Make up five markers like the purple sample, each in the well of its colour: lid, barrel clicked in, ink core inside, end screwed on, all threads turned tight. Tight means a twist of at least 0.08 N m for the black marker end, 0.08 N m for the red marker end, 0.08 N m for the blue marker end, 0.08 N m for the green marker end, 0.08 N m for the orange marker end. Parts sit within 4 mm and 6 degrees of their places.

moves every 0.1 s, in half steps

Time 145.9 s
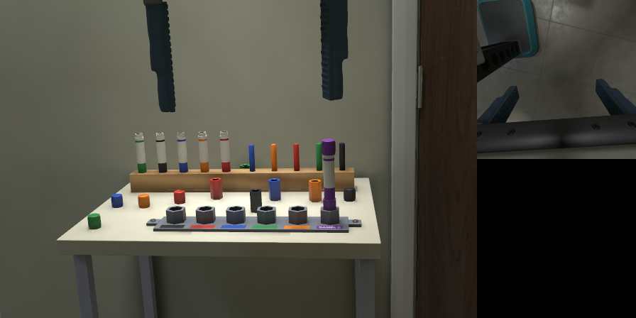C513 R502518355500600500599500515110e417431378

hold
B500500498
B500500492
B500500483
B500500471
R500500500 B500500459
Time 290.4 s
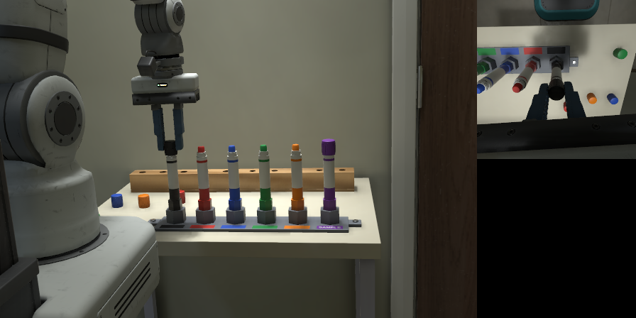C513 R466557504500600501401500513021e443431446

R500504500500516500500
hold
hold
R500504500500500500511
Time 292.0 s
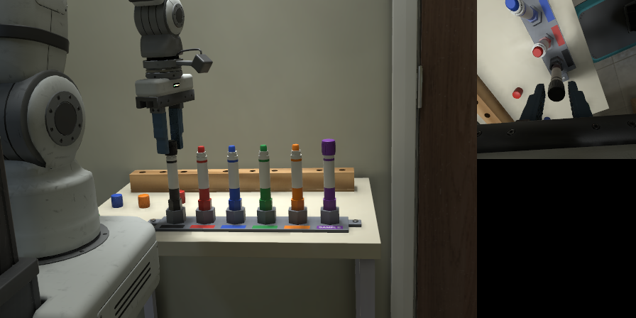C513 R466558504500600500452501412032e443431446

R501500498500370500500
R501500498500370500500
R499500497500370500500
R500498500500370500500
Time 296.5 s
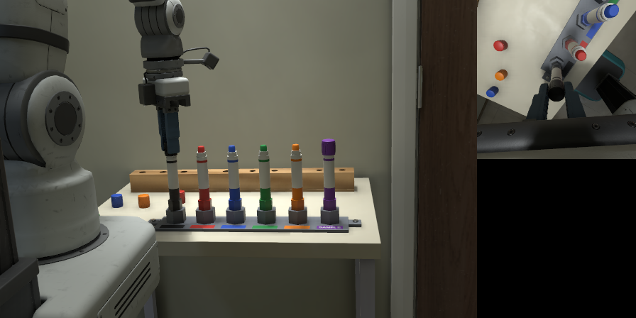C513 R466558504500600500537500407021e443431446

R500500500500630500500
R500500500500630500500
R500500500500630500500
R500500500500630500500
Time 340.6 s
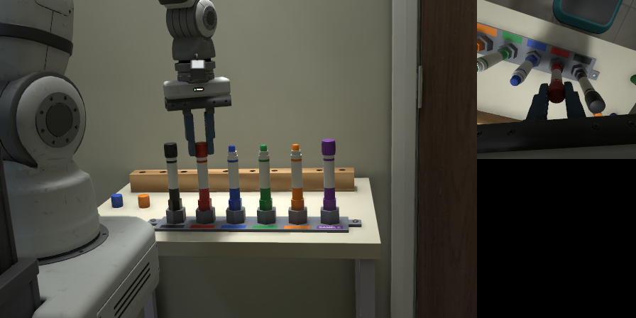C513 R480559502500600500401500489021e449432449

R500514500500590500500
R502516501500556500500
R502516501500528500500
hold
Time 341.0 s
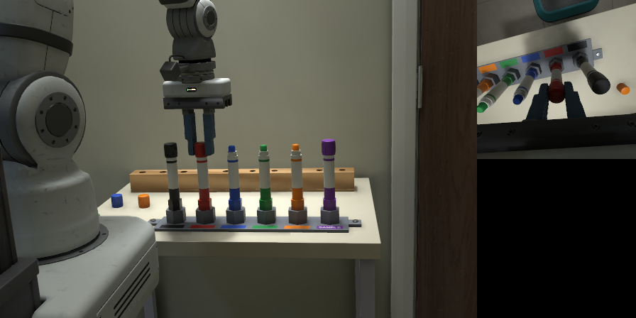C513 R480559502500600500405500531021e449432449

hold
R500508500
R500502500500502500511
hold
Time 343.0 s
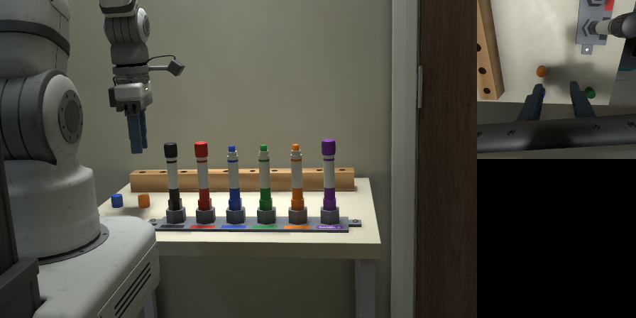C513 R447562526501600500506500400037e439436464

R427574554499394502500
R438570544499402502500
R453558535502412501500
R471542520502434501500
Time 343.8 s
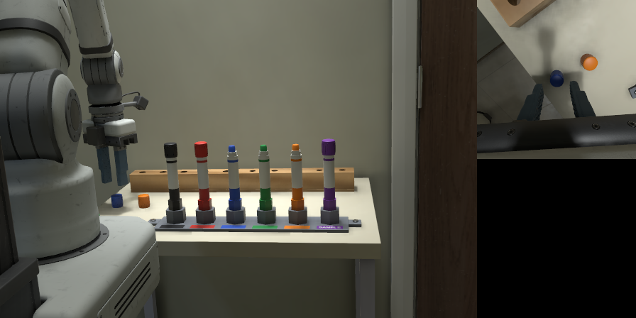C513 R432580537501600500581500441037e433446483

hold
R500510500
R500520500
R501534498
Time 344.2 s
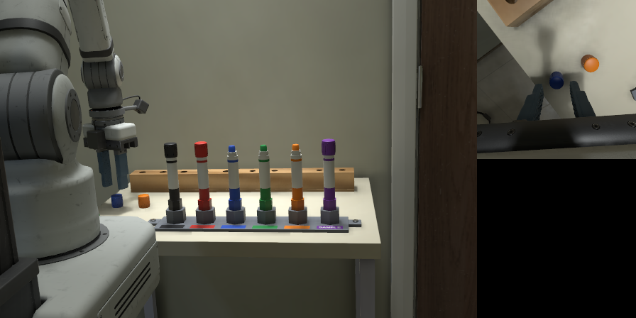C513 R432582537501600500581499441037e433447484

R501540498
R501538498
R500528500
R500516500
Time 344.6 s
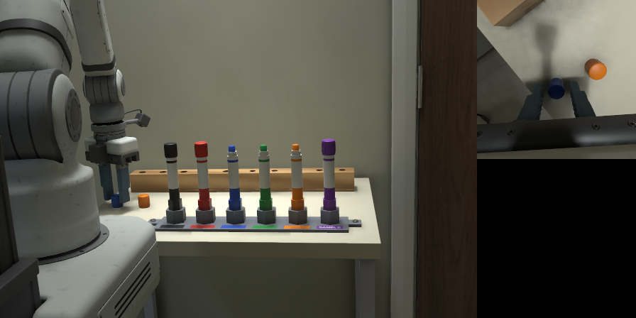C513 R432589537501600500581499441037e433451489

R500508500502498501479
hold
R500502500500500500500
R500500500
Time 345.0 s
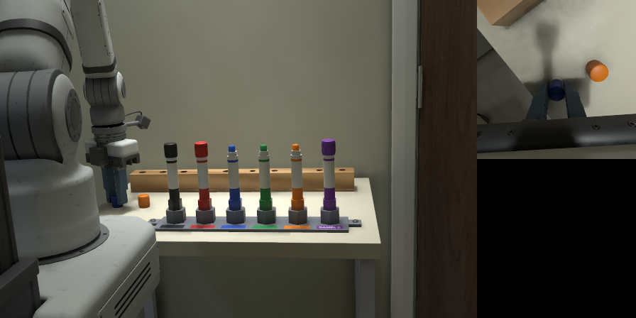C513 R432590537500600500581500442022e433452490

hold
hold
R500498500500496500493
R500482500500478500500
R503462499500456500504
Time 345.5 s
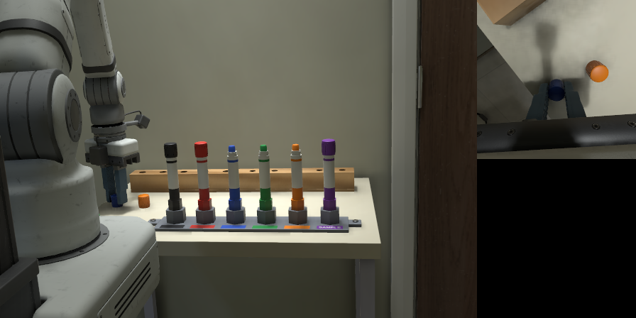C513 R432589537500600500584500446021e433451489

R512434491500432500500
R528416482500416500500
R548412471499408502500
R566420461497406501500
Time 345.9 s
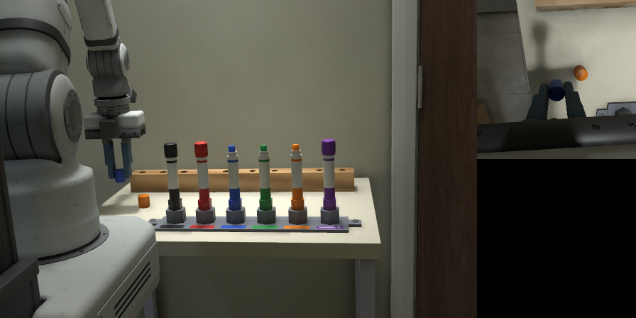C513 R436576535500600501599500489021e436443477

R578430454498406499500
R581436451500404500500
R585442449500404500500
R588446448498404499500
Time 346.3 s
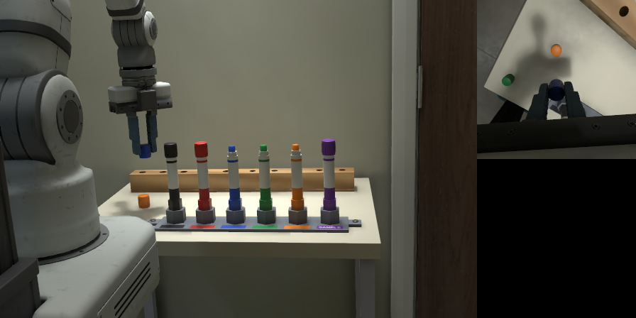C513 R451562525499600500586500552021e441435461

R592452446499406497500
R592456446501406498500
R594460445500404500500
R594464445498404499500
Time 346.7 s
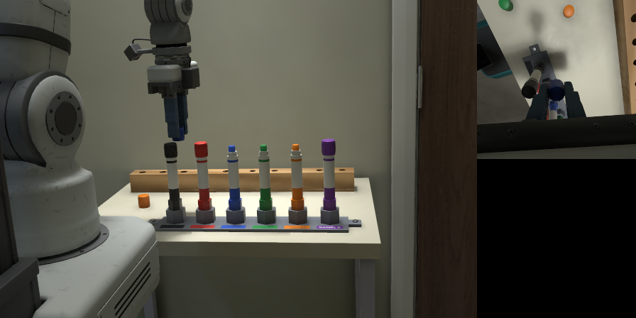C513 R471552513500600501529499596021e445432449

R594472445499404497500
R591480447499406497500
R578494454498412499500
R561506465498422499500
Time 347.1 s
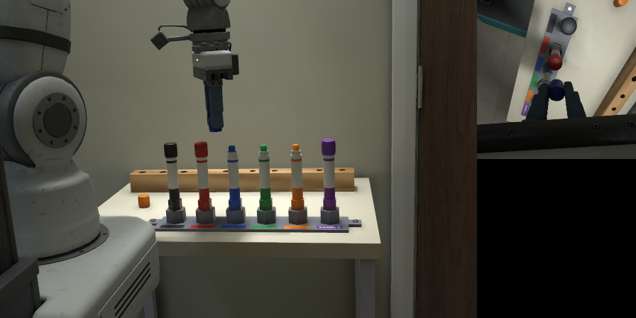C513 R489547503500600500466500594021e447431444

R539516479500442500500
R520518491500460500500
R507512497500480500500
hold
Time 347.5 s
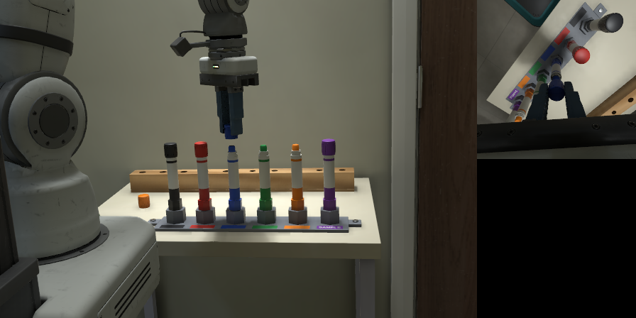C513 R494550500500600500439500579021e450432445

R500500500
hold
hold
R500508500498500499500
R499516497
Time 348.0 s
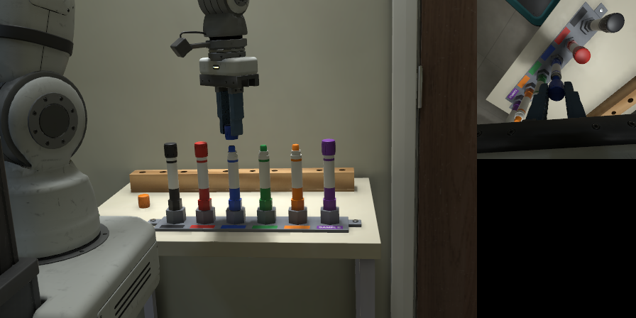C513 R494551500500600500439500579021e451432445

R498520499
R500520500
R500518500
R501516498
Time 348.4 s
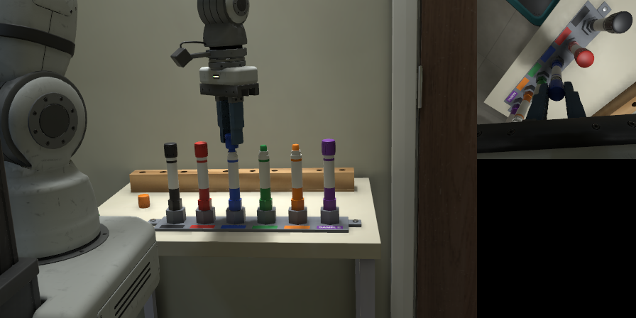C513 R494555500501600499439501579021e452433448

R498512499
R500510500500504500500
R500506500500526500500
R501504498500556500500
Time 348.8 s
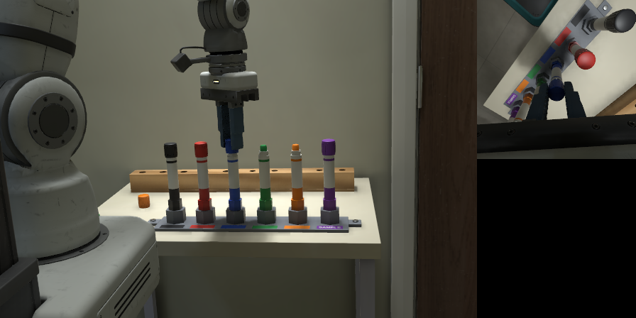C513 R494556500500600499444501583021e453433449

R500504500500590500500
R500504500498616499500
R500504500498628499500
R500504500500632500500
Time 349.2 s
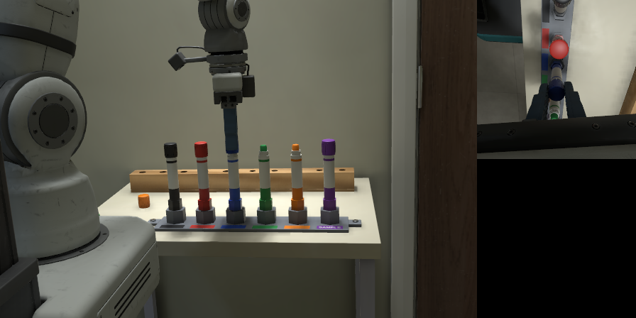C513 R494556500500600499501501600021e453433449

R498504499500632500500
R498504499500632500500
R500504500500630500500
R500504500499630502500
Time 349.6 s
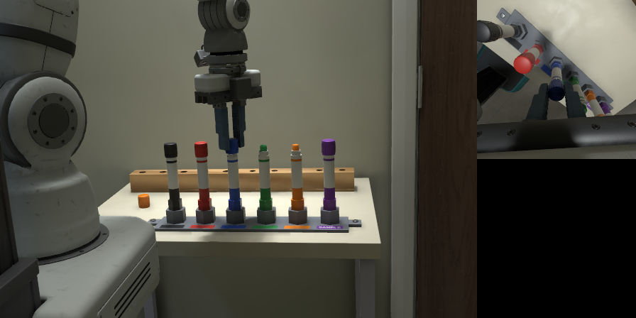C513 R494557500500600500585500553021e453433448

R500504500499632502500
R500504500500632500500
R498504499500632500500
R498504499500630500500
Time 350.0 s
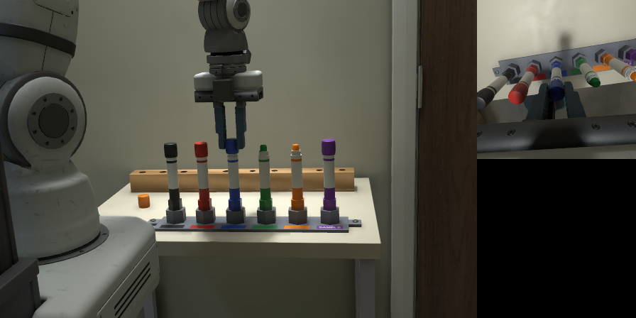C513 R494557500500600501594500467021e453433448

R499504502502632501500
R499504502502632501500
R500504500500632500500
R500504500500630500500
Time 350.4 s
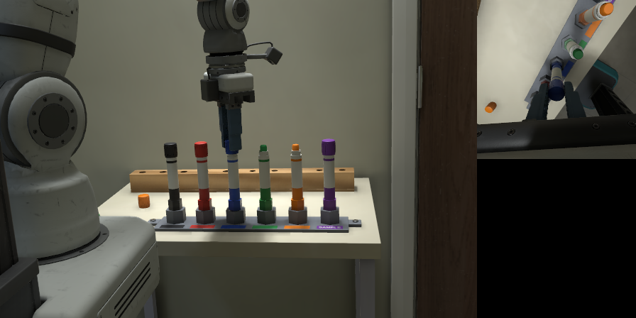C513 R494557500501600501533501406021e453433448

R500504500500630500500
R500504500500632500500
R502504501500632500500
R502504501501632498500
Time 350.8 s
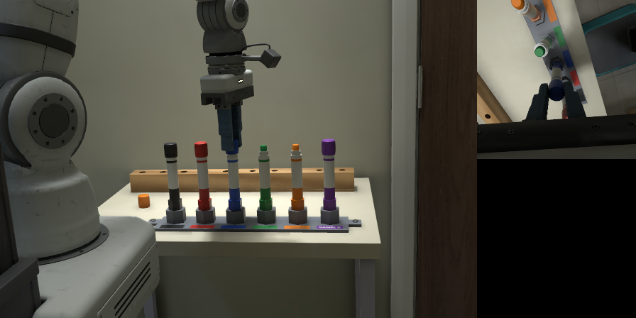C513 R494557500501600500447501415021e453433448

R500504500501630498500
R500504500501630498500
R502504501500632500500
R502504501500628500500
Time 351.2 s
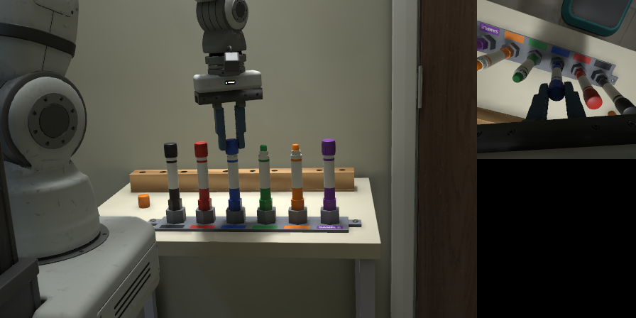C513 R494557500501600500401501488021e453433449

R500504500500604500500
R500504500501574498500
R500504500501540498500
R500504500500516500500
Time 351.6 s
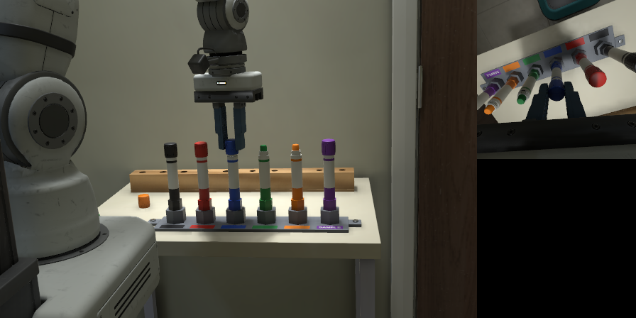C513 R494557500501600500408501540021e453433449

hold
hold
R500504500498502499510
hold
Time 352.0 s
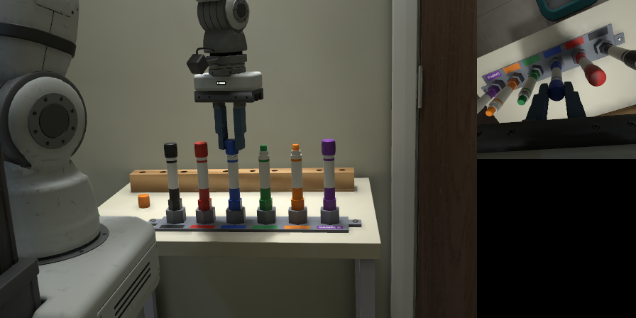C513 R494557500501600499410501543021e453433449

R500504500500500500500
hold
R500498500500496500500
R500498500500474500500
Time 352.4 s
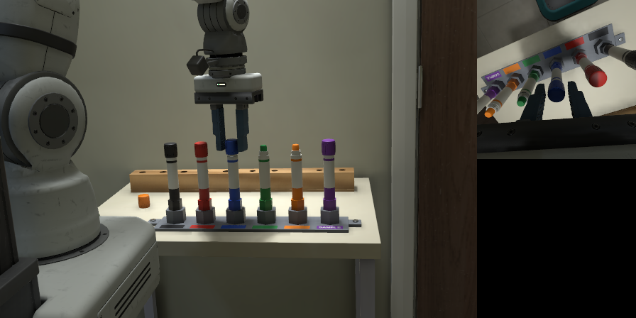C513 R494557500501600499410501543031e453433449

R501500503502444501500
R500500500502410501500
R500500500502386501500
R500498500500374500500
